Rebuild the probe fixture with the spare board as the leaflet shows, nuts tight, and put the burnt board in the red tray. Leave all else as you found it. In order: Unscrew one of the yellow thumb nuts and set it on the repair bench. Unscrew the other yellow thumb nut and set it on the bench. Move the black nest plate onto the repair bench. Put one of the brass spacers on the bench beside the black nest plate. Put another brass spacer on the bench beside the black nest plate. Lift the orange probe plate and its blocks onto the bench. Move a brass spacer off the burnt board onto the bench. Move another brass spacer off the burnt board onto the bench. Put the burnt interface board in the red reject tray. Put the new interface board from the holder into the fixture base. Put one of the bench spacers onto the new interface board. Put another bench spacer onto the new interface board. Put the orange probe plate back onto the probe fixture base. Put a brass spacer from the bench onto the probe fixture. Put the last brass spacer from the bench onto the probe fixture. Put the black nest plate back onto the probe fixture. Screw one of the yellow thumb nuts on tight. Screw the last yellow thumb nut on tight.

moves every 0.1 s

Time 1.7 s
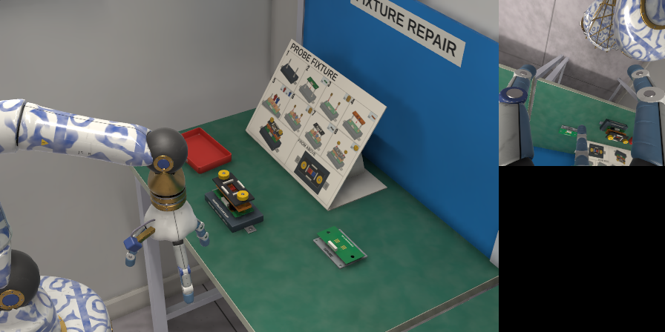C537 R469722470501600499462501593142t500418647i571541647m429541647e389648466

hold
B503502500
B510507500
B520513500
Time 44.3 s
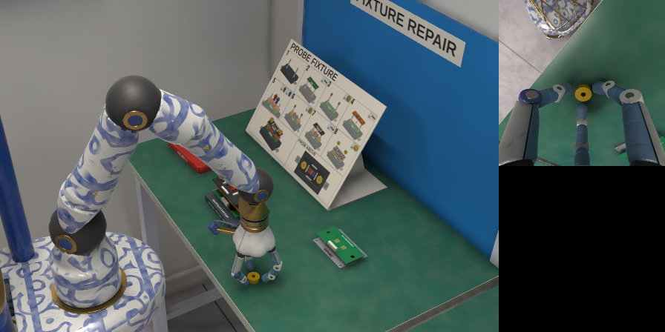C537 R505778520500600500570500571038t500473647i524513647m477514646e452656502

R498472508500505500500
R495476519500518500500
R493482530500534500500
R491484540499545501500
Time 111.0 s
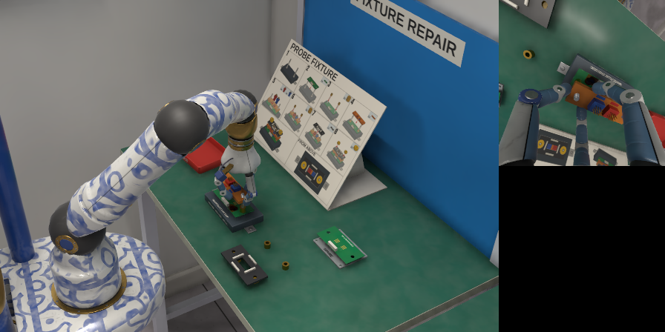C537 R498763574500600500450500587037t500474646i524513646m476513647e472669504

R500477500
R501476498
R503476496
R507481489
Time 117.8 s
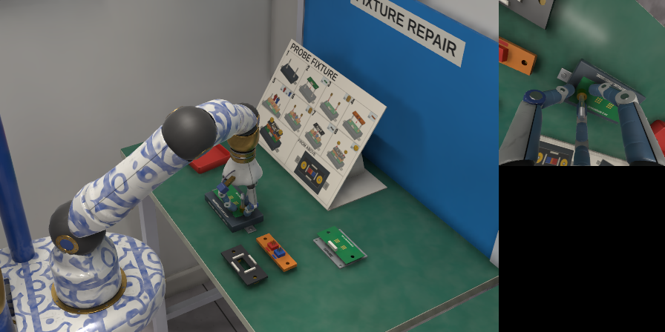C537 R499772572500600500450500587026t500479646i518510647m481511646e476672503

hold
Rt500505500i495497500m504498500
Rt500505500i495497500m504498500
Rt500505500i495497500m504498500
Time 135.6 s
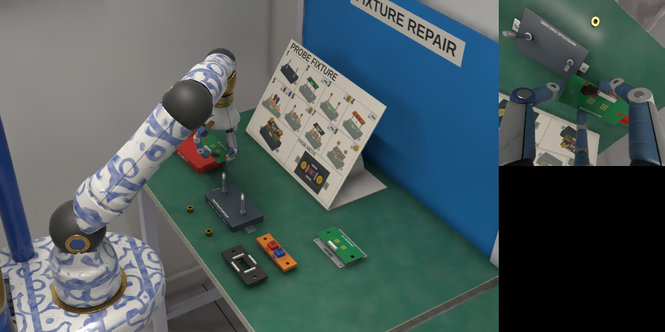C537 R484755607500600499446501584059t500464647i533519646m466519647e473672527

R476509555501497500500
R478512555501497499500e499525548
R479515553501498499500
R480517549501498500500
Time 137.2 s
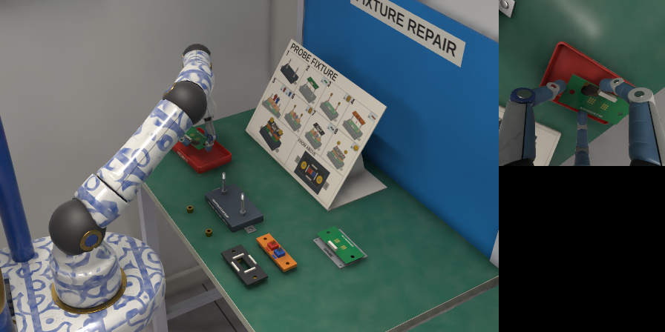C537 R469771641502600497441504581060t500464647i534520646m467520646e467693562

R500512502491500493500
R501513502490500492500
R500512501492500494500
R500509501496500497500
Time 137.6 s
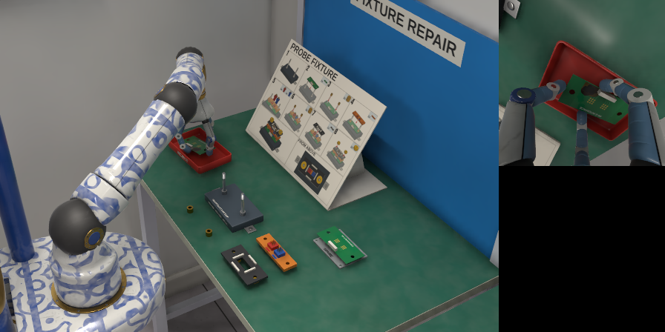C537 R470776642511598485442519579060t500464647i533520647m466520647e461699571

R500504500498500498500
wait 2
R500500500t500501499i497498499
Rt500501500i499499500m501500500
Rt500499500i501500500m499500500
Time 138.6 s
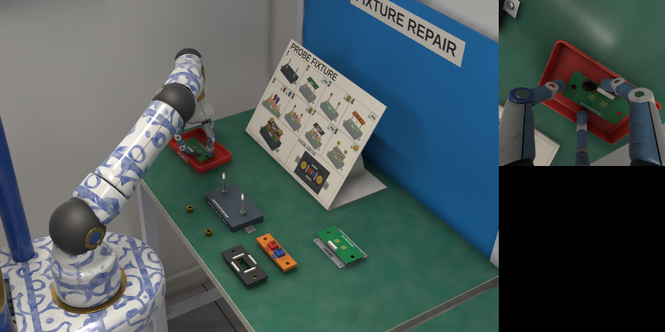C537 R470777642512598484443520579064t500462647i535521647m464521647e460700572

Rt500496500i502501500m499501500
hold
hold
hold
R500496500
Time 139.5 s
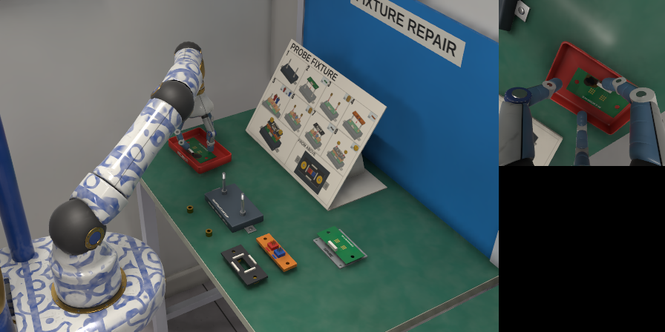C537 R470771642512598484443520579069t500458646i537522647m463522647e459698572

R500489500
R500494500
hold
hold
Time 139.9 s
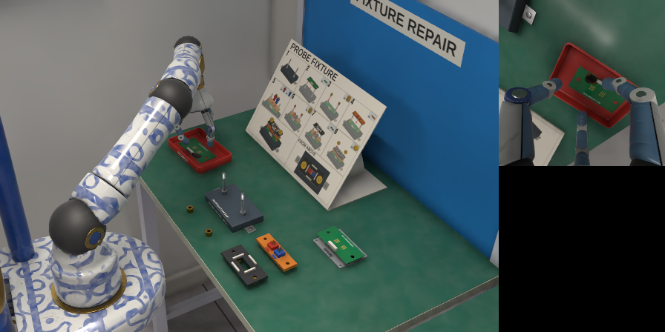C537 R470768642512598484443520579069t500458646i537522647m463522647e459697571

hold
R504499495t500495500i504502500m496502500e507499494
R509497489501500501500
R518495479501501501500
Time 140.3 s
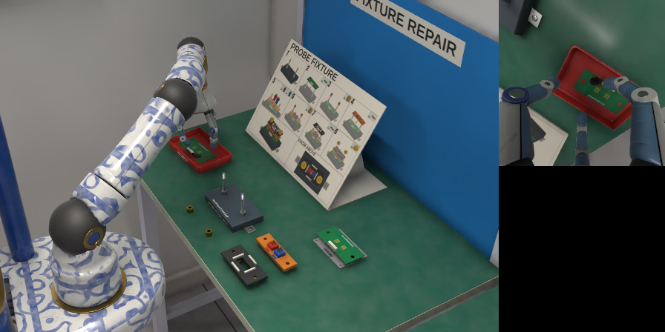C537 R473767638511598484443519580076t500454646i540523647m460523647e462696569

R525494471502501501500
R533493463502501502500
R538492457502501502500
R539491455502501502500e520483457
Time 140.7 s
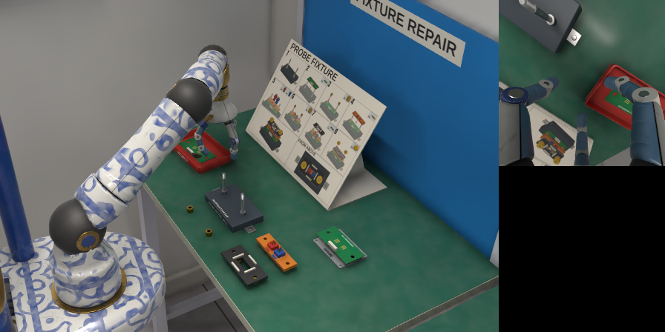C537 R488765622509599488443515581077t500453646i540524647m460523647e471686553

R539492456501502502500e517487458
R540494456501502501500e514489460
R540495455502501501500
R539497455502501502500
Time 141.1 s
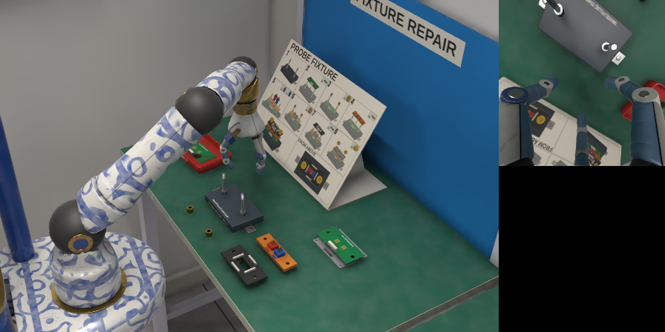C537 R505762602507599491445512582077t500453646i540524647m460523647e477681535

R539500455502501502500
R540502456501502501500
R540502456501502501500e510503468
R539502456502501501500e510506468
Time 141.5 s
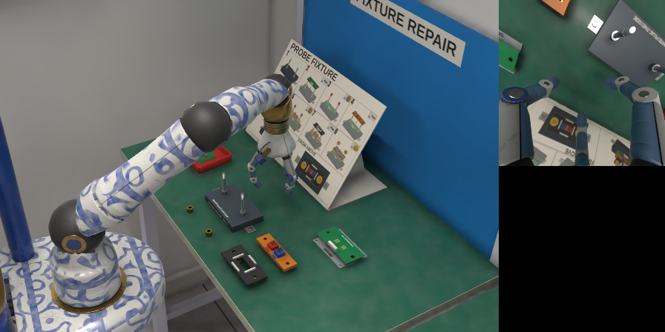C537 R520763585505600493446509584077t500453646i540524647m460523647e482680520

R539503455502501501500
R539503455502501501500
R540502456502501501500
R540502456502501501500
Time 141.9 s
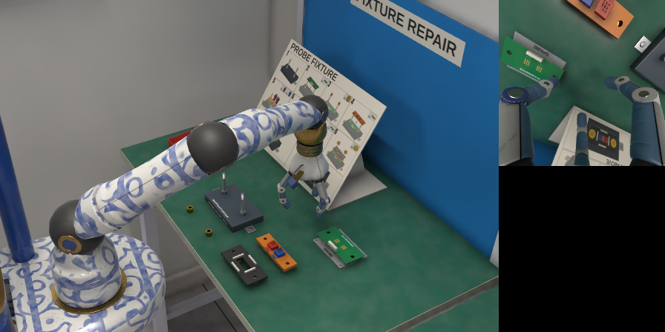C537 R540764564502600497447504585077t500453646i540524647m460523647e485683508

R540502456502502501500
R539503457502502501500e511518482
R535503460501501501500e511520486
R528506468501501500500
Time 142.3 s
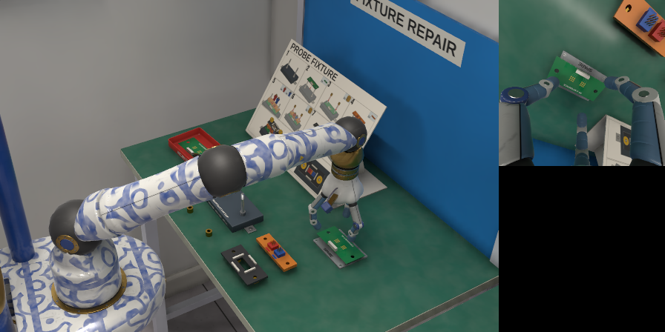C537 R555765547500600500449500586077t500453646i540524647m460523647e490691500

R520510477
R512513487500500500500
R505513496
R501508500
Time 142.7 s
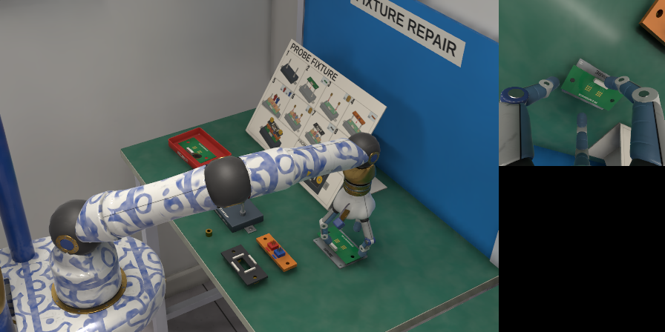C537 R561771541499600500449499586077t500453646i540524647m460523647e492696499

R500502500
hold
hold
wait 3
R499503499500501500500
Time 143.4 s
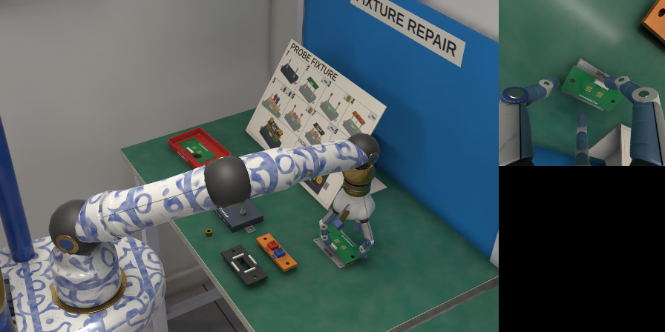C537 R561771541500600500449500586077t500453646i540524647m460523647e492696499

R499507498
R499513498
R500516498
R500514499
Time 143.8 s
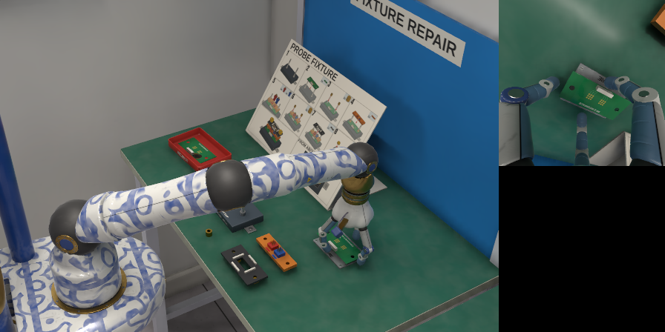C537 R560777540500600500450500587077t500453646i540524647m460523647e493698498

R500509500
R500505500
hold
hold
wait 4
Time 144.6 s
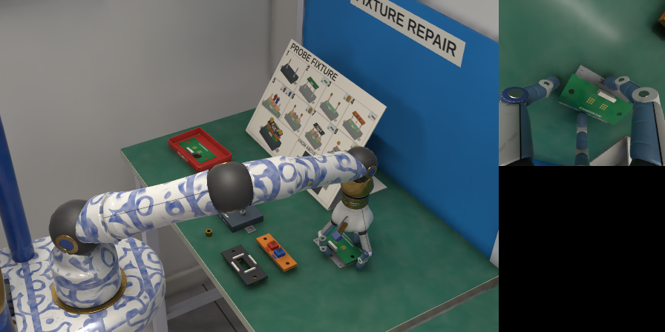C537 R560779540500600500450500587077t500453646i540524647m460523647e493699498

Rt500505500i496497500m504497500
R500499500
Rt500505500i496497500m504497500
Rt500505500i495497500m505498500
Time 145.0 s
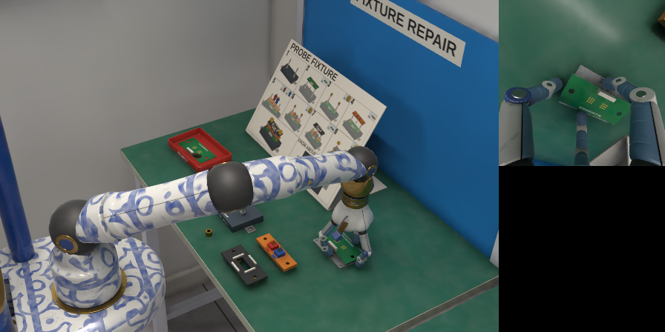C537 R560779540500600500450500587068t500458647i537521647m463521647e493699498

Rt500505500i495497500m505498500
Rt500505500i495497500m505498500
Rt500505500i495497500m505497500
Rt500505500i499500500m500500499
Rt500502500i495498499m505497499
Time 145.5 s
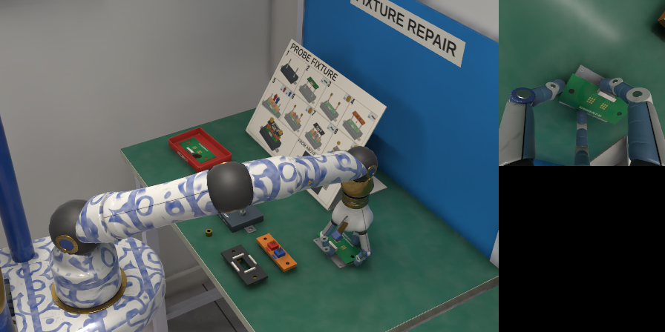C537 R560779540500600500450500587060t500464647i534519647m466519647e493699498

Ri495498498
hold
Rt500501499m505498499
hold
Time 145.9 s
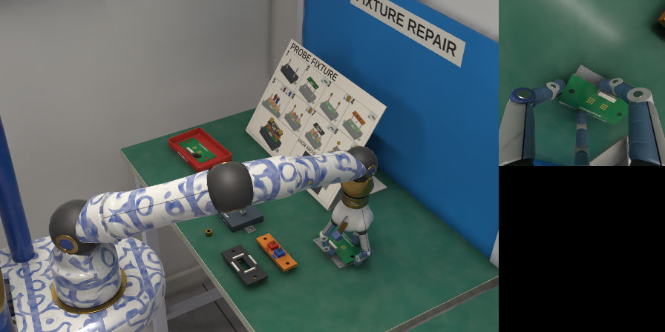C537 R560779540500600500450500587059t500463647i533518646m466519647e493699498

hold
hold
R499493500
R499486501
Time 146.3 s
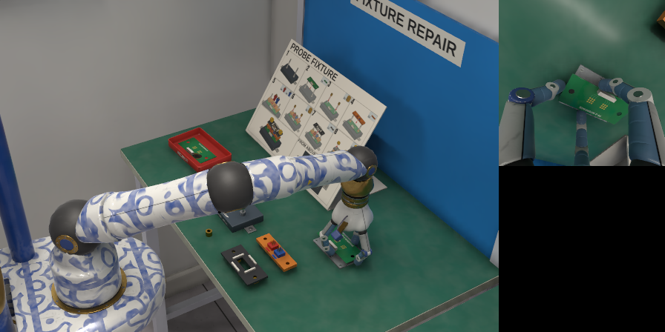C537 R560778540500600500450500587059t500463646i533518646m467519647e493698498

R496479502
R490476506
R480478511m505500499
R471483516e487479495
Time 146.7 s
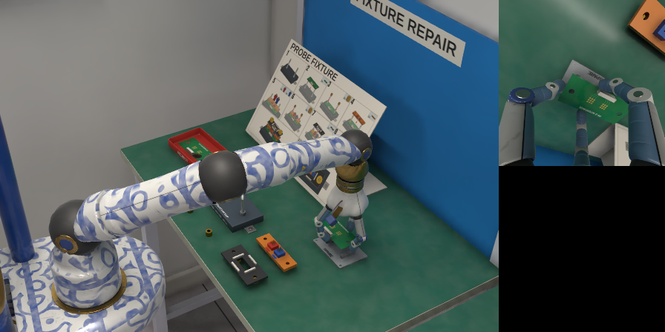C537 R556768543500600500450500587059t500463646i533518646m467519647e489691498

R461484522e484476495
R455482526
R452481527
R451482528
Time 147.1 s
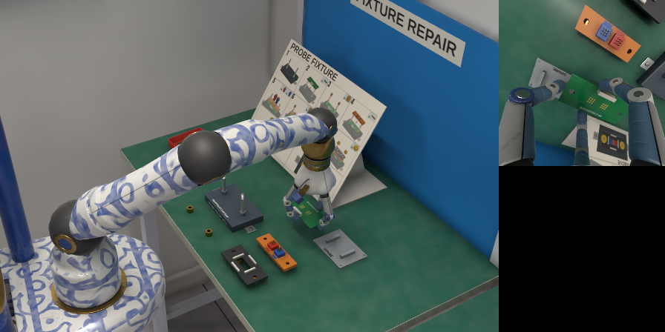C537 R537761553501600500450501587059t500463646i533518646m467519647e481679497

R451484528
R450486528
R450490528i495499500e483482509
R451494529m504498499e486486510
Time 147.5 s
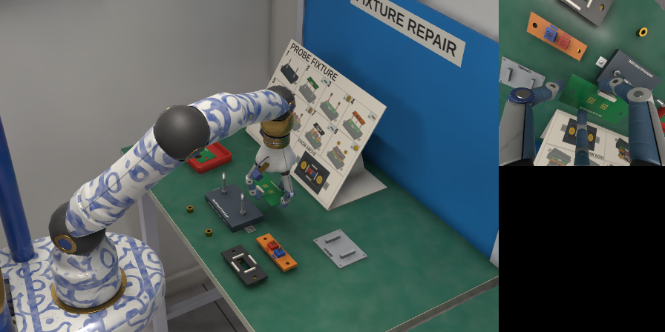C537 R518756564501600500450500587059t500463646i533518646m467519647e472669500

R455497526e488489511
R461499522i495499499
R473502516500500501500
R483506510m505499499
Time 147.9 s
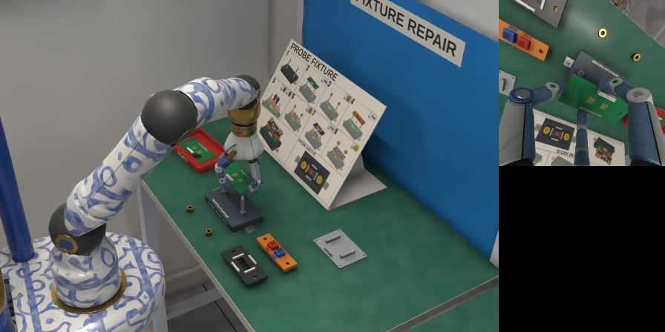C537 R499755575501600500450500586059t500463646i533519647m467519647e467665505

R492510504
R497511501
hold
R500502500
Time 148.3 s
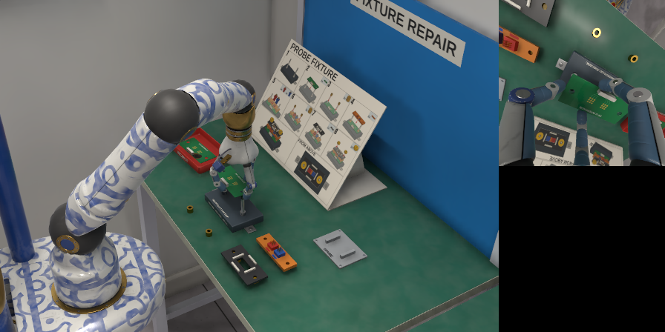C537 R497759576500600500450500586059t500463646i533519647m467519647e468665506

hold
hold
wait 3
R500501500
hold
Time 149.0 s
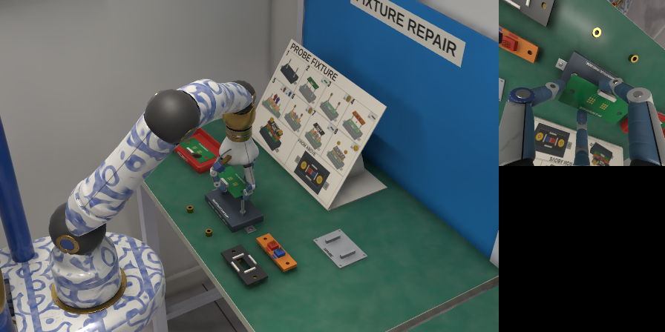C537 R497759576500600500450500586059t500463646i533519647m467519647e468666506

R501501499m505499499
R501501499
R500501500
R500501501
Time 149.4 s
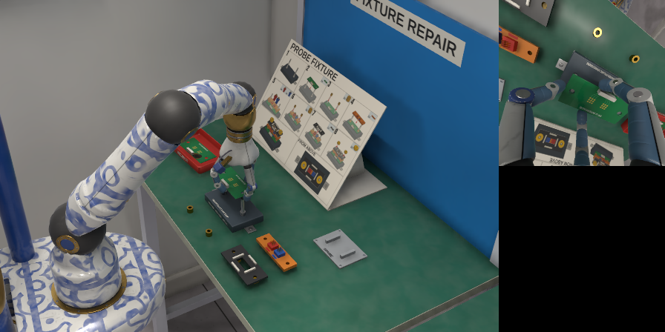C537 R497760576500600500450500586059t500463646i533519647m467519647e468666506

R500501501
R499500501
R499500500
R499500499
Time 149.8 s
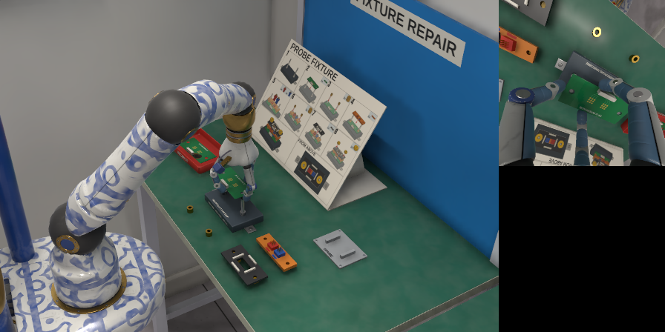C537 R497760576500600500450500586059t500463646i533519647m467519647e469666507

R500500499
R501500499
R501500500
R501500501
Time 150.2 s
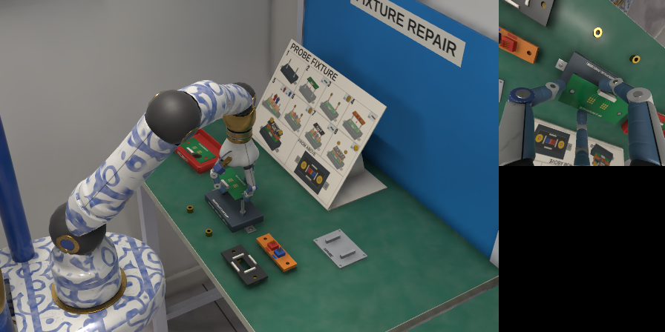C537 R497760576500600500450500586059t500463646i533519647m467519647e469666506

R500501501
R499501501
R499500500
R499500499
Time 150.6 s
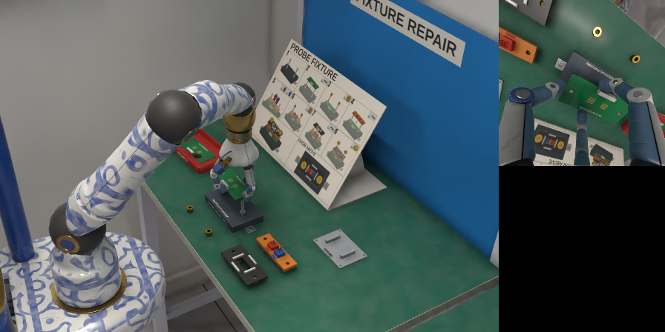C537 R497761576500600500450500586059t500463646i533519647m467519647e469666507

R500501499
R501502500
R500504500
R500505500
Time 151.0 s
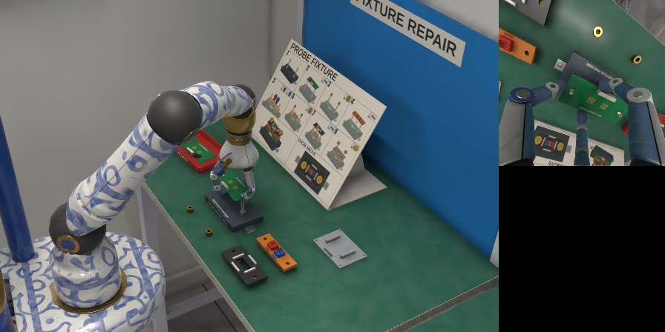C537 R497762576500600500450500586059t500463646i533519647m467519647e469666507

R500505500
R500503500
hold
R500500499
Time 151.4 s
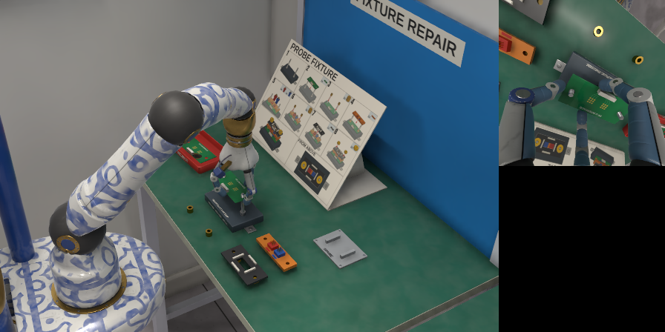C537 R497763576500600500450500586059t500463646i533519647m467519647e470667507

hold
R500500500
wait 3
R500501500
hold
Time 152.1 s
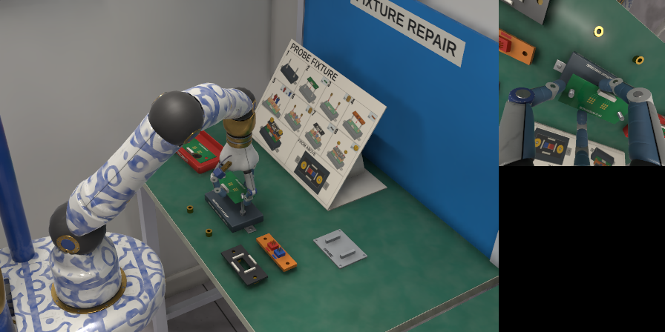C537 R497764576500600500450500586059t500463646i533519647m467519647e470667507

R500501500
R500501500
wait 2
R500500500
hold
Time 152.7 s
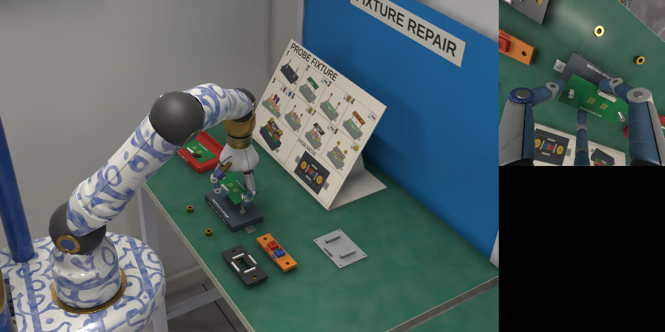C537 R497764576500600500450500586059t500463646i533519647m467519647e470667507

R500501500
R499501500
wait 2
R500500499
hold
R501500500
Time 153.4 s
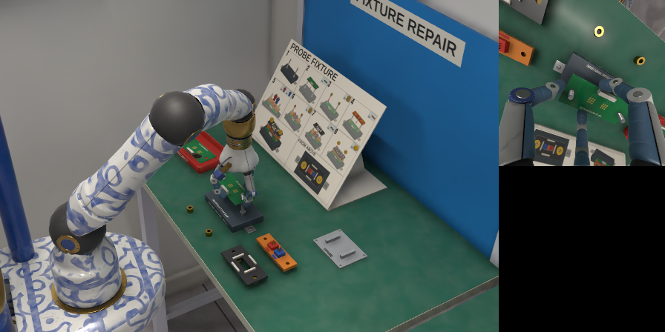C537 R497765576500600500450500586059t500463646i533519647m467519647e470667507

hold
R500500501
R499500501
R499501500
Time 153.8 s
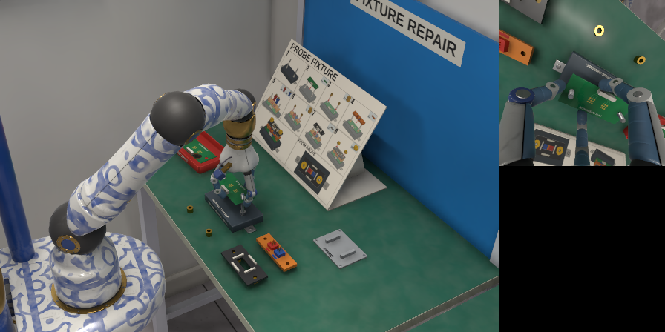C537 R497765576500600500450500586059t500463646i533519647m467519647e470667507

hold
hold
hold
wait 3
R500505500
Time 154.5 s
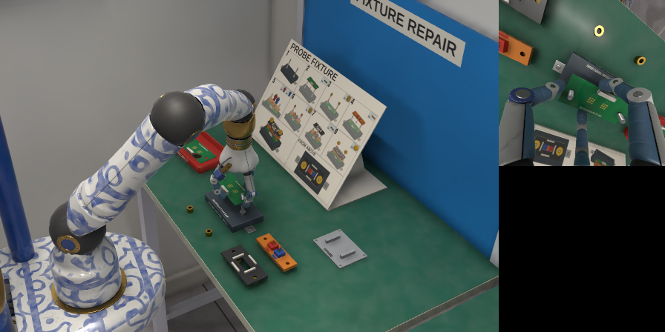C537 R497765576500600500450500586059t500463646i533519647m467519647e470667507

R500511500
R500515500
R500516500
R500515499
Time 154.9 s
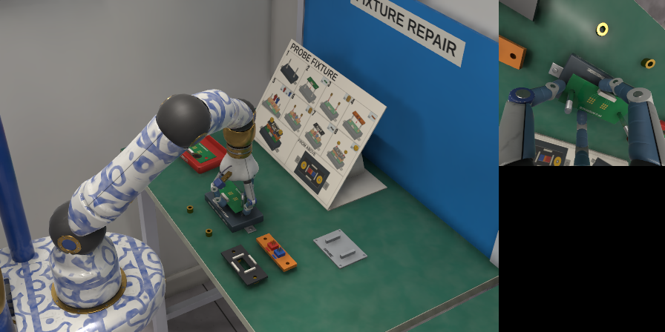C537 R497772576500600500450500586059t500463646i533519647m467519647e473669509

R500512500
R499506500
hold
hold
Rt500501500i496499499m504499499
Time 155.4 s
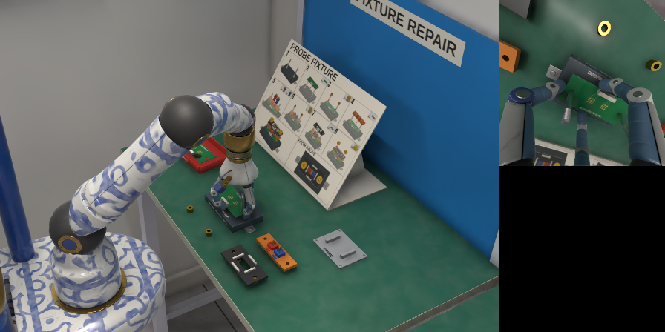C537 R497774576500600500450500586061t500463646i534519647m465519647e474671510

Ri499500500m501500500
Rt500499500i501500500m499500500
Rt500498500i501501500m499501500
Ri502501500m499501500
Rt500497500i502502500m498502500
Rt500494500i505503500m496503500
hold
Rt500496500
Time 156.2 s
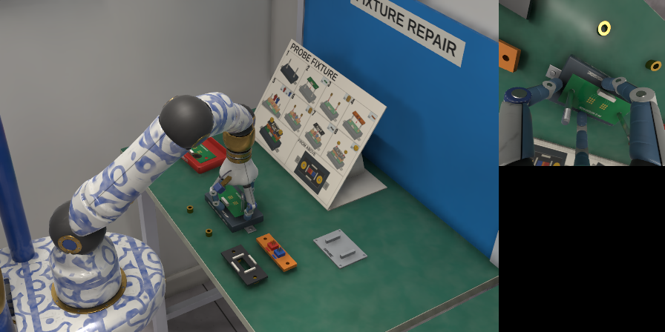C537 R497774576500600500450500586071t500457646i538522647m462522647e474671510

hold
hold
R501499500
R501498500e502502497
R500494500
